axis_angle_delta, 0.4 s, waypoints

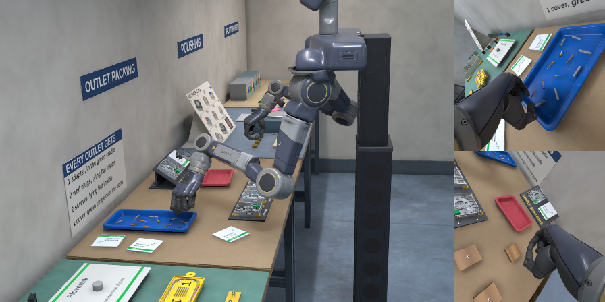R 346 -396 127, 1 0 -100, 87 49 0, 0, tips 17 39 106, 19 51 107, 6 43 69, -10 41 61, -21 40 55. L 493 212 42, 0 0 -100, -46 -89 0, 6, tips 18 -32 106, 18 -62 108, 6 -43 75, -10 -41 66, -21 -39 59. Base. Camera -10 1887 756, 20 -94 -28, -98 -19 -4

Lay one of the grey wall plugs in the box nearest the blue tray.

right position: 0.0 0.0 0.0; thumb: 0.1 0.1 -0.1; index: 0.0 -0.2 -0.1; middle: 0.0 0.0 0.0; ring: 0.0 0.0 0.0; little: 0.0 0.0 0.0
left position: 0.2 -0.6 -3.6; rotation: 0.01 -0.01 1.00 18.8; gripper: 0.8; thumb: 0.0 0.2 0.0; index: 0.0 -0.2 0.0; middle: 0.0 0.0 0.0; ring: 0.0 0.0 0.0; little: 0.1 0.0 0.0
base: 0.0 0.0 0.0
